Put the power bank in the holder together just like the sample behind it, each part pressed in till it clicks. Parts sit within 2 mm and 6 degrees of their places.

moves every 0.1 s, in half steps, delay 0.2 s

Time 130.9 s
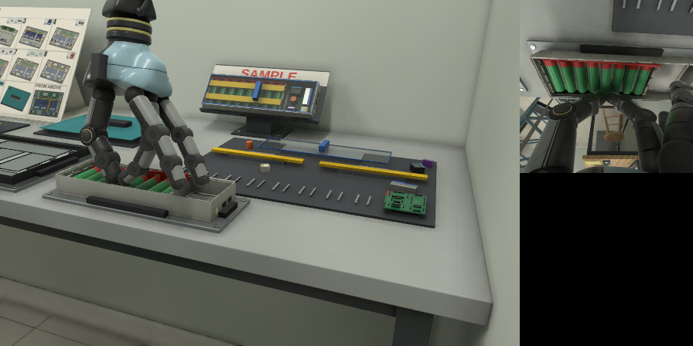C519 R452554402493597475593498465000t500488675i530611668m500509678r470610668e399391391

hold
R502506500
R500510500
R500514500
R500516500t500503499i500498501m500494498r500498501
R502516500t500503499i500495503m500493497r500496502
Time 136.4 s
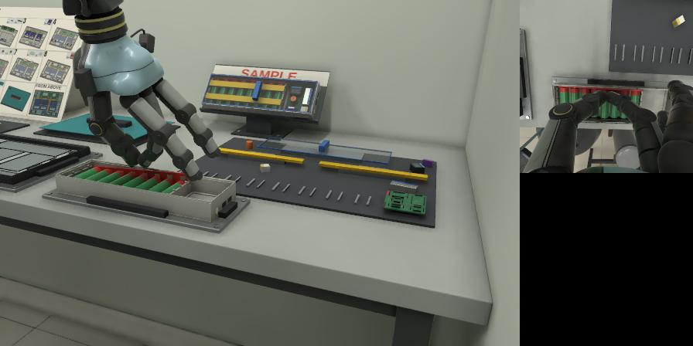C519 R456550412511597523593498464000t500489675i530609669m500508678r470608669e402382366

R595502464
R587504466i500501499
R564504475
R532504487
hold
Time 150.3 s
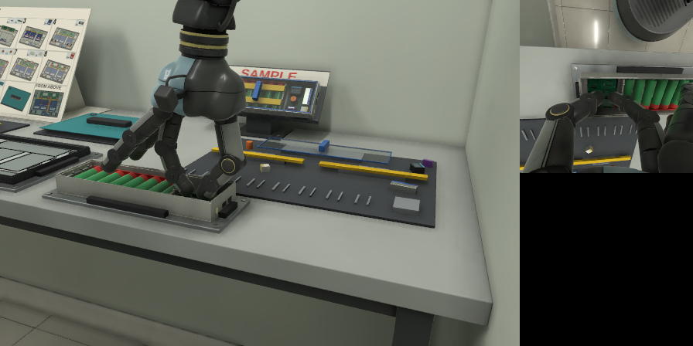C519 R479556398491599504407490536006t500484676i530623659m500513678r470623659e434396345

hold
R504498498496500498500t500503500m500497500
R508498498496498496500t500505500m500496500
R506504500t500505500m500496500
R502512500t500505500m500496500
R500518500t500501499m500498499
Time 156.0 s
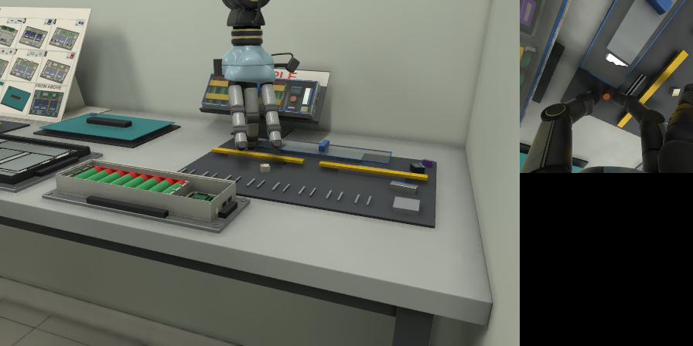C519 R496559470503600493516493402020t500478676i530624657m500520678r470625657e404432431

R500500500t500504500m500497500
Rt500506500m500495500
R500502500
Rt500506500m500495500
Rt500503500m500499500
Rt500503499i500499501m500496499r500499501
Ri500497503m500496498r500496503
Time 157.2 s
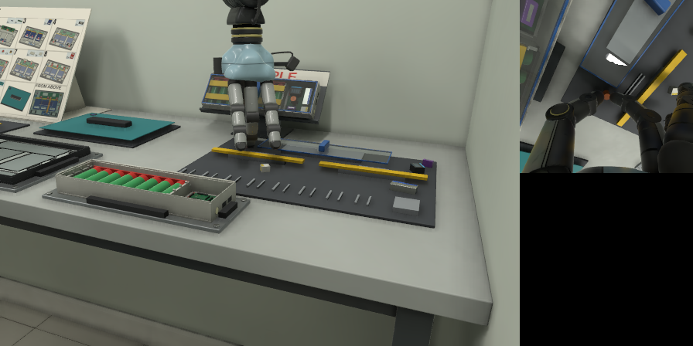C519 R496558470503600493516493402009t500484676i530619661m500516678r470619662e404431431

R474468398
R470468377498500502500
R467470367
R467476365
R465480365
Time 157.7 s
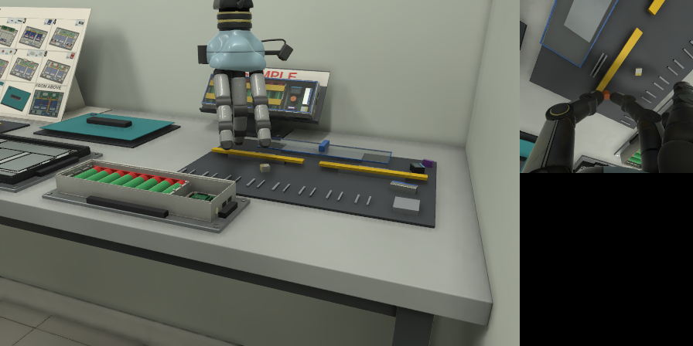C519 R490551448503600494516493402009t500484676i530615665m500516678r470614665e400417423

R465486365i500499501r500499501
R465492365498502502500
R465500369e497458448
R468510375i500502499e503468454
R474524404e513484472
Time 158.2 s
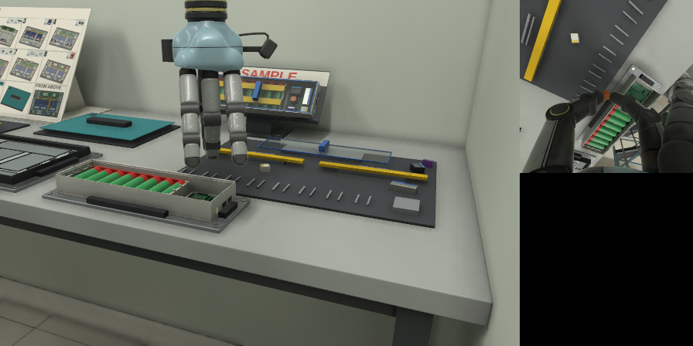C519 R482547414502600494516493401009t500484676i530614666m500516678r470613666e397401407

R487540446i500503498e524504494
R496540482e522516510
R500524498e512514512
Re502504506
R500498500
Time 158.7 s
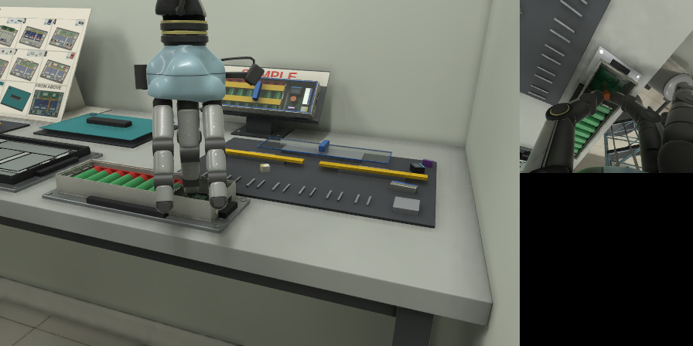C519 R478554398502600493516493401009t500484676i530617664m500516678r470613666e400398401

hold
hold
hold
R502506502
R504512502500498498500
R504512502
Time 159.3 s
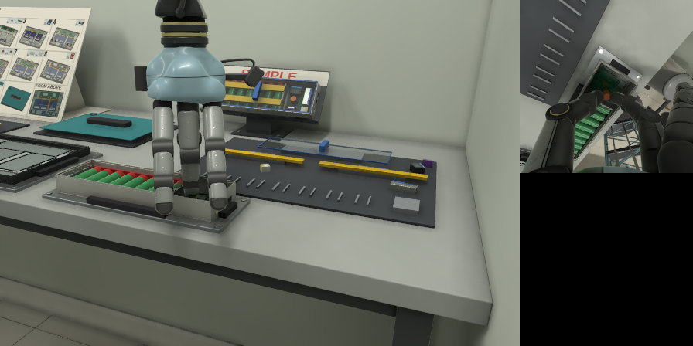C519 R478554398502600493516493402009t500484676i530618663m500516678r470613666e401398401

hold
hold
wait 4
Rt500501500m500497499
Rt500499500m500499500
Rm500501500
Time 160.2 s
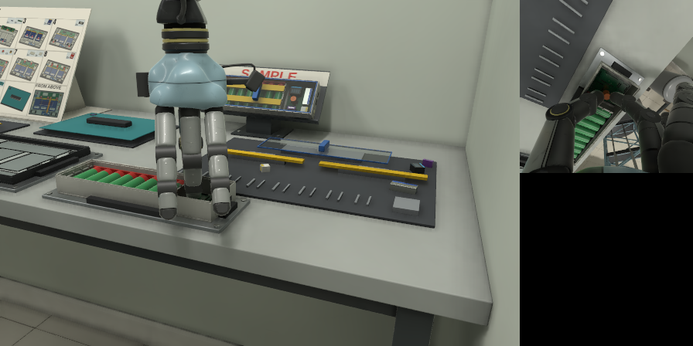C519 R478556398503600493516492402009t500484676i530618663m500516678r470613666e402399402

Rm500501500
Rt500499500m500501500
Rm500502500
Rt500498500
Rt500497500i500502499r500503498
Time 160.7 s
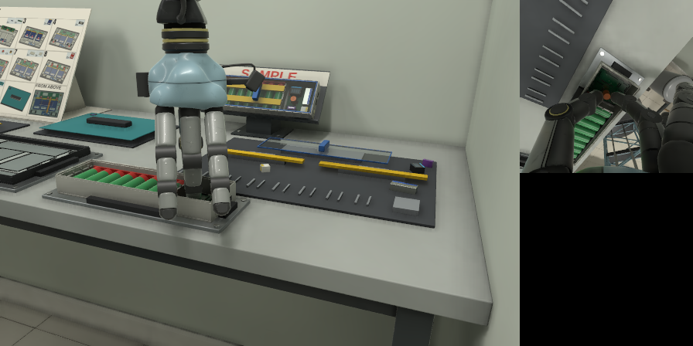C519 R478556398503600493516492402013t500482676i530618663m500518679r470613666e402399402

Ri500504496m500500499r500507495
Ri500505496r500508494
Ri500505496r500507494
Rt500500499r500505496
Ri500504496r500503497
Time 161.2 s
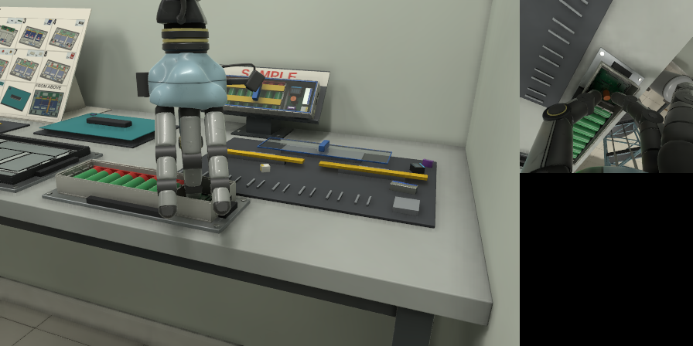C519 R478556398503600493516492402016t500479676i530619662m500518678r470620661e402399402

hold
Rr500501499
R500496500t500501500m500499500
R500484500t500504500m500496500
R500472502
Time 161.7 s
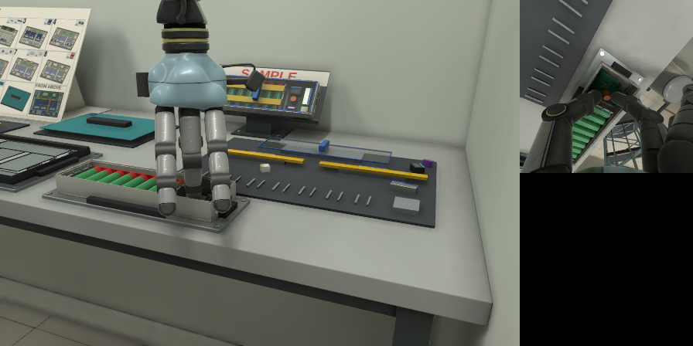C519 R478556398503600493516492402016t500480676i530624657m500518678r470624657e402399402

R500476512t500504500m500496500
R498488520498500502500t500502499i500499501m500497499r500499501
R498504516t500504498i500495504m500493497r500495504
R500512506t500499500i500501500m500501500r500499500
R500516496t500502500i500500501m500497500r500499501
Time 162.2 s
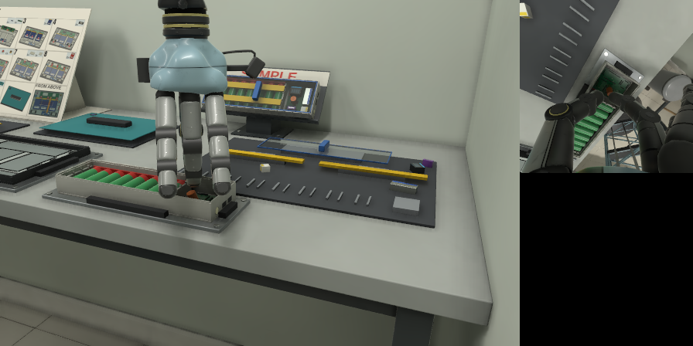C519 R478552401502600492516492402006t500484675i530624657m500513677r470624657e399398402

R502516494t500505499i500495504m500493498r500495504
R500514494t500508497i500493506m500488495r500492506
R500512494t500507498i500490508m500490496r500492506
R500510496t500497502i500506495m500507504r500507495
Rt500497502m500507504r500508494
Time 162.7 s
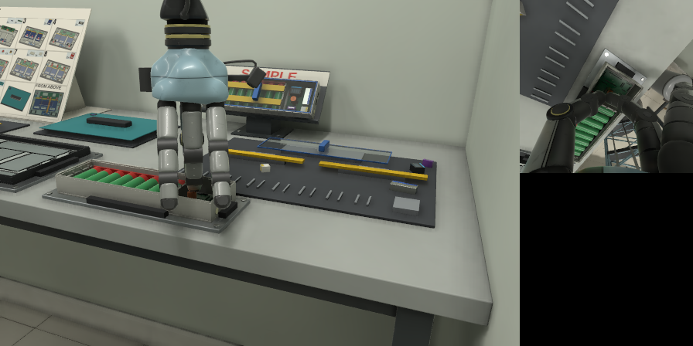C519 R478555400502600492516492402000t500488674i530615665m500507674r470616663e401399403

Rt500497501i500508493m500509505r500507494
Ri500505496m500510505
Rt500500501i500505496m500511506r500504496
R500510498t500501500i500505496m500513506
R500512496t500501500i500504496m500514507
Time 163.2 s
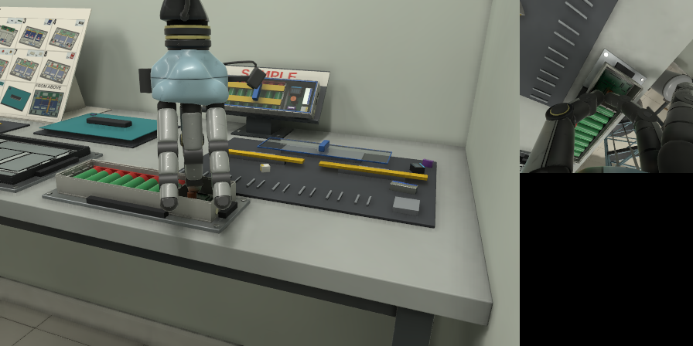C519 R478555400502600492516492402000t500484676i530619662m500506674r470621660e401400403

R500514496m500515507
Ri500503497m500517508
Rm500519508
Rm500520509
Rm500522509
Rm500523510
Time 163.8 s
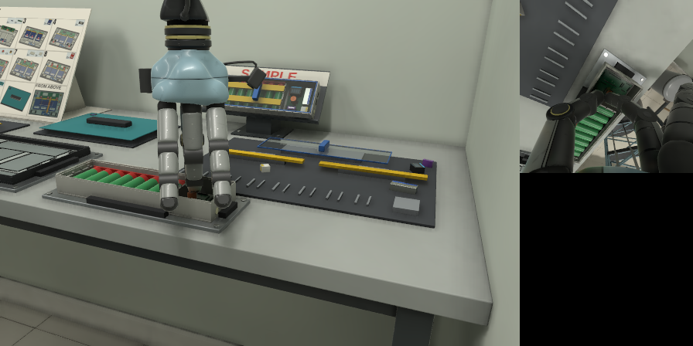C519 R478555400502600492516492402000t500484676i530622659m500506675r470621660e401400403

R500518496m500524510
R500520494m500526510
Rm500527510
R500522494m500529510
Rm500530510
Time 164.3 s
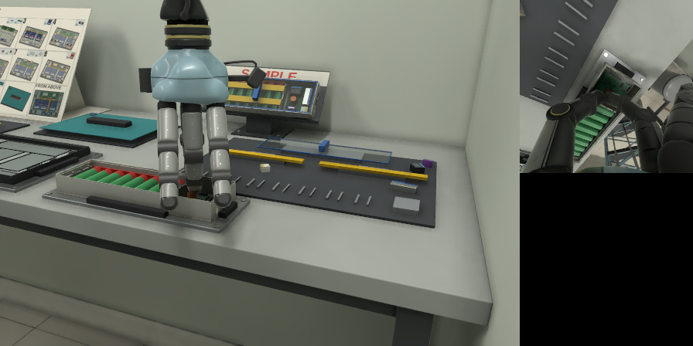C519 R478555400502600492516492402000t500484676i530622659m500507675r470621660e401400403

Rm500531510
R500520494500500500500m500533510
Rm500534510
Rm500535510
Rm500535510
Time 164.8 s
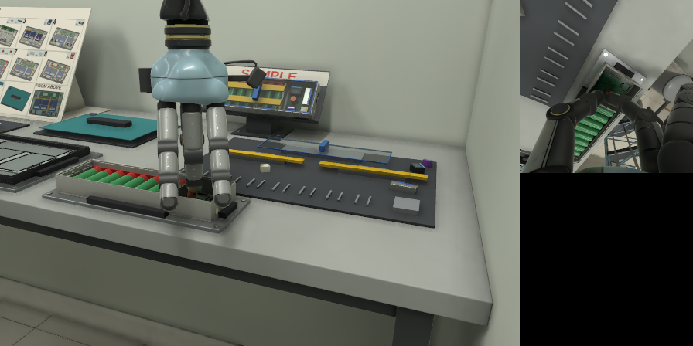C519 R479555400502600492516492402000t500484676i530622659m500508676r470621660e401400403

R500516498t500498500m500539510
R498502502m500540510
R498486504500496500500m500540509
R500470504500488500500m500534506
R506462512500466500500m500489497
R512470520500430500500m500474494
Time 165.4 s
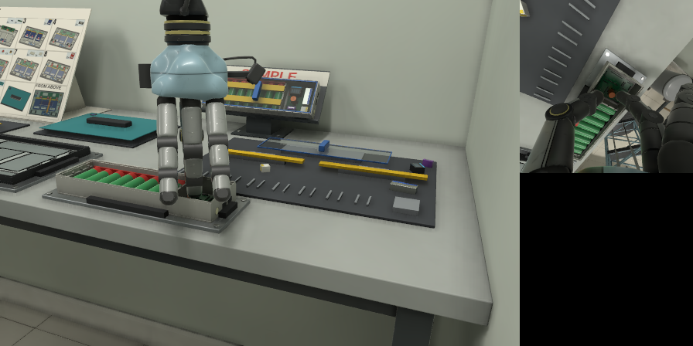C519 R478554401502600492517492402032t500483676i530622659m500538685r470621660e400399403

R520488526500404500500m500473494
R525496528500392500500m500484496
R521496528500392502500m500493498
R521496528500394502500
R520496526502396502500
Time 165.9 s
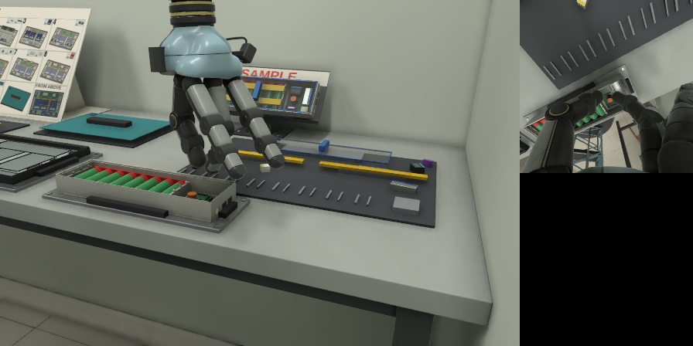C519 R481548405506600494563492423014t500483676i530623659m500520680r470621660e402394394

R520498526502398500500
R520498526502398500500
R520500526502396498500e537502459
R522500526502398498500e539504457
R520500524502400498500e541506455
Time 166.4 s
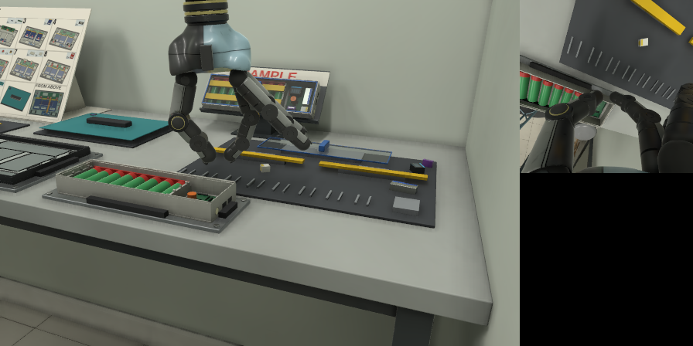C519 R487548413508600501599492513010t500483676i530623659m500516679r470621660e411392382

R520500524504402498500
R520502524506402498500
R520502524506404498500
R520504524508406498500
R520504522508408500500
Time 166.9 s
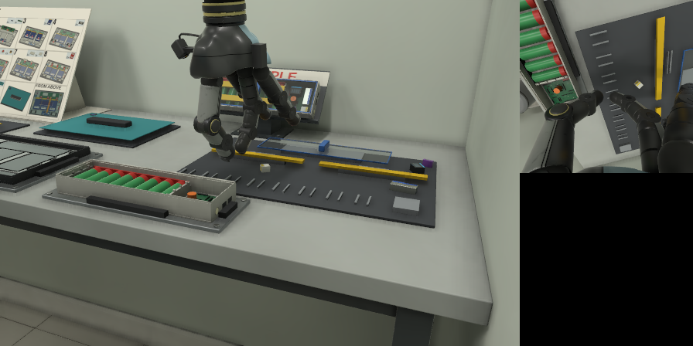C519 R492547419506599509553489584010t500483676i530623659m500516679r470621660e421394371

R520504522510408500500
R522506524510406502500
R520506524512406504500
R522508526510404508500
R524508526510400510500
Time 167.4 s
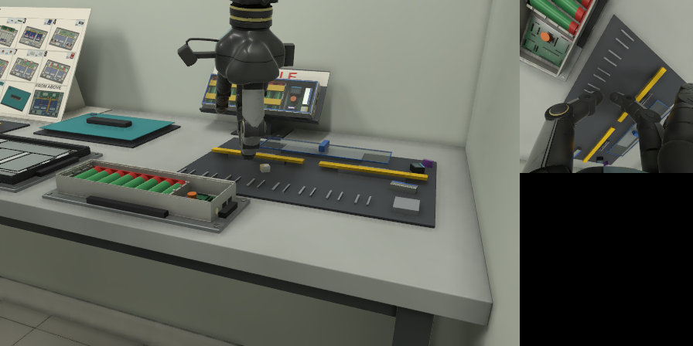C519 R497548426496599516474483595010t500483676i530623659m500516679r470621660e436401358

R525508530510396512500
R525508530508394512500e572590507
R525508532506394514500e565594533
R523510536502396514500e555596551
R519516530500412512500
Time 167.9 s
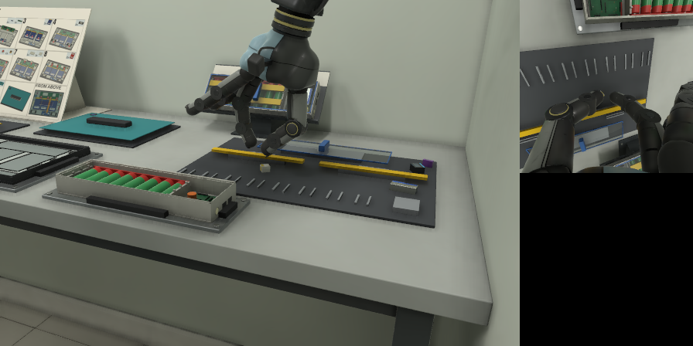C519 R502549432476596513416473547010t500483676i530623659m500516679r470621660e455419352

R512520522498436508500
R504514512498466504500
R500508504498486500500
hold
hold
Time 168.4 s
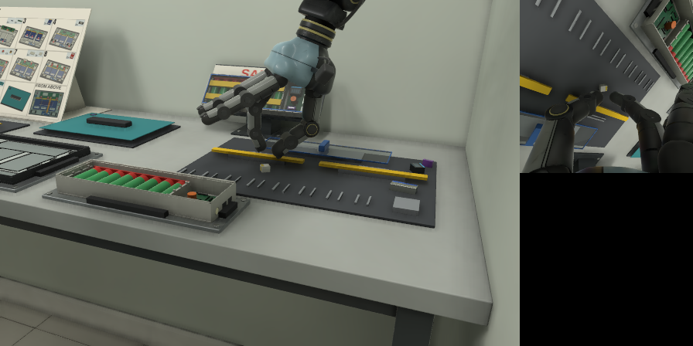C519 R506552438464593492410464477010t500483676i530623659m500516679r470621660e465437362

hold
hold
R498510500500502500500
R496522498500504500500
R498528498
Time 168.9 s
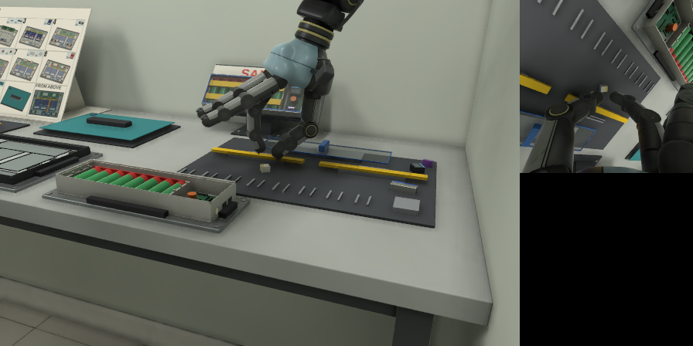C519 R506553438465593491410464476010t500483676i530623659m500516679r470621660e465437363

R500524498
R500516500
hold
R498502500
hold
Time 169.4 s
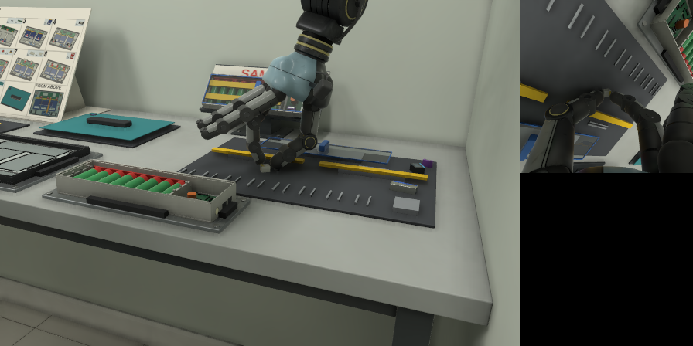C519 R506558437465593492409464478010t500483676i530623659m500516679r470621660e466440363

hold
Rt500503500i500502498m500495499r500503497
Rt500505500m500494499
Rm500494500
R500502500t500505500m500495500
Rt500501500m500498499
Rt500501499i500501499m500496498r500502499
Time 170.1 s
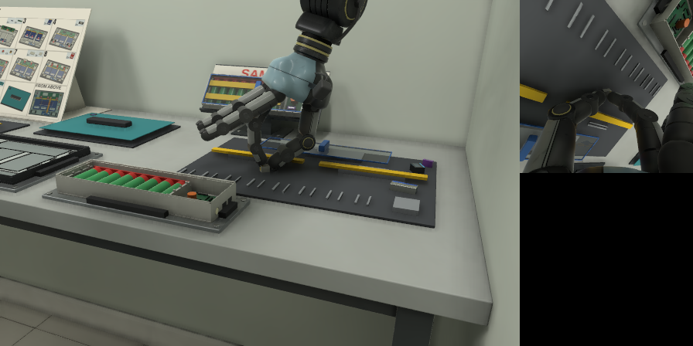C519 R506558437465593492409464478002t500487676i530622660m500511679r470621661e466440363

Ri500499501r500499500
Ri500498501m500496498r500499501
Ri500499501r500495504
Ri500499501r500494505
Ri500496503r500497502
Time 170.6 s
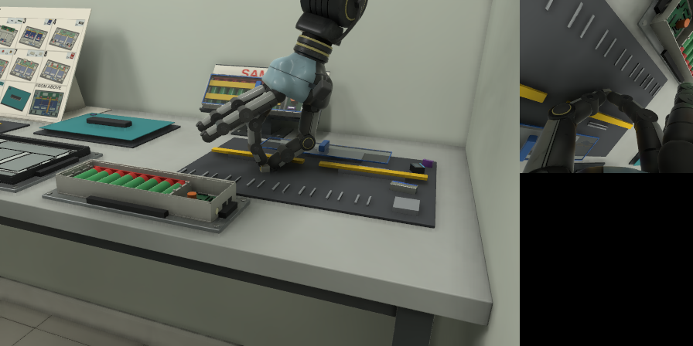C519 R506558437465593492409464478001t500487676i530619662m500511678r470620661e466440363

R500500500i500498501r500499501
R500492500r500499500
R498484498500504498500i500498501
R494480488500522496500t500502499i500496503r500499500
R488480476500546494500r500499501
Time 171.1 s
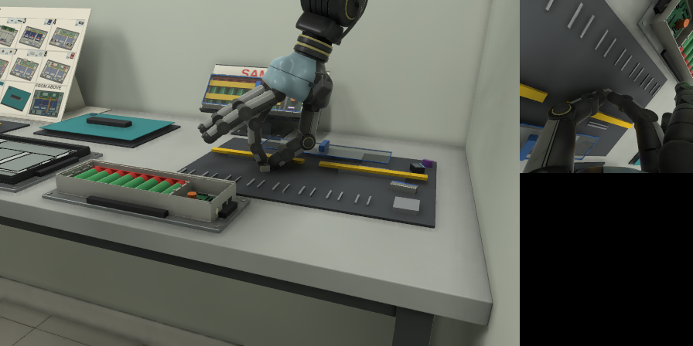C519 R506557437465593492409464478001t500487676i530617663m500511678r470615665e466440363

R483480462500576490500
R477480452498596486500
R473480449496608484500
R471482449496610486500
R471482451494610488500
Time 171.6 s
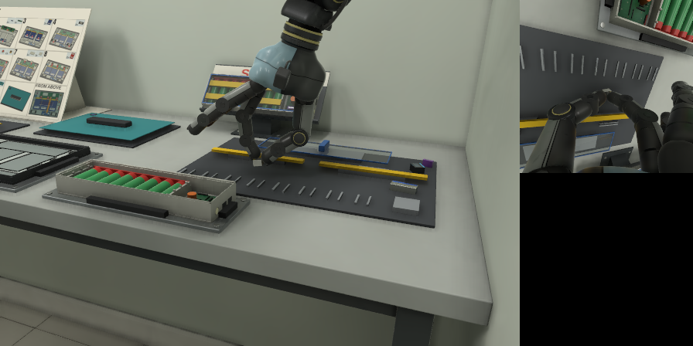C519 R503553431471596506407471522001t500487675i530613666m500511678r470613666e459425354

R471484449492608492500
R471484451492608496500
R471486453494608498500
R473488451496610500500
R473490453500608500500
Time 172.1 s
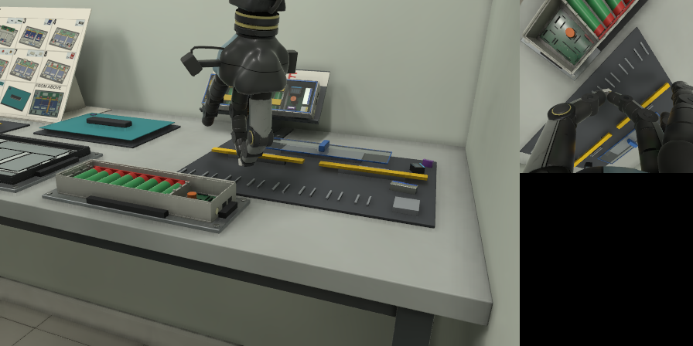C519 R496549418494598517473482594001t500487675i530613666m500511678r470613666e439401352

R473492453502608498500e423456535
R473492453504606498500e423462541
R473494461506594496500e431468539
R477496464506582494500e441476537
R481498468504572494500e447482541
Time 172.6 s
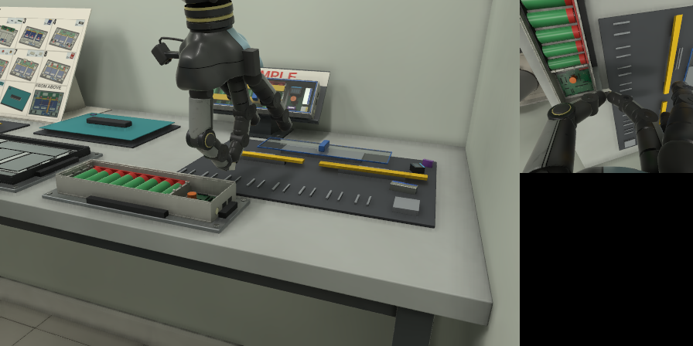C519 R489547406511598517560480577001t500487675i530613666m500511678r470613666e420389359

R482498474502566494500e453488539
R484498478502560492500e457490539
R486498478500556492500e457494541
R486500478500554492500e457498549
R488502480498552492500e459504555
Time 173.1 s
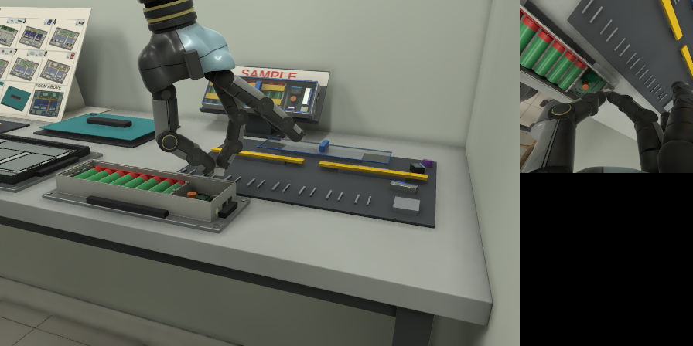C519 R486547399524596511591474533001t500487675i530613666m500511678r470613666e408385367

R488504482498548494500
R488502482498546494500
R488504482498546494500e461512565
R490516484496542492500e471520569
R492532486496538494500e485532576
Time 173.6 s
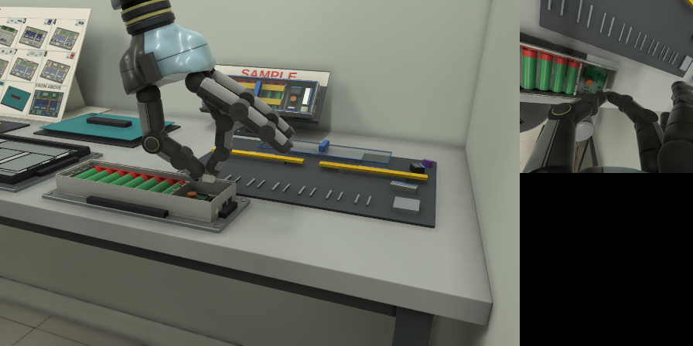C519 R482547393532595497594468486001t500487675i530613666m500511678r470613666e398385379

R496534492496524496500
R498518498498510498500
hold
hold
hold
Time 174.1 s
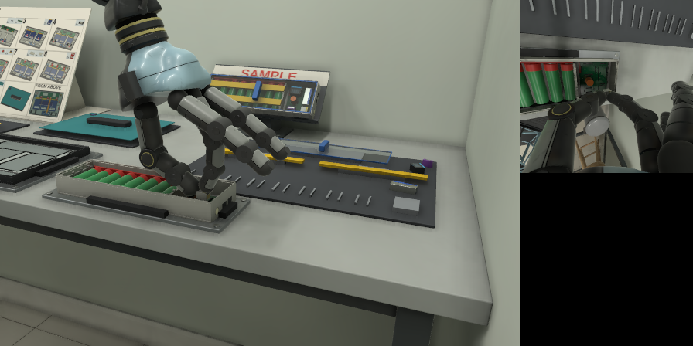C519 R481552390534593488587464466001t500487675i530613666m500511678r470613666e395390392

R498504500498500494500
R496508500496502488500
R492512502494502486500
R494512502494502488500
R496514500496500492500
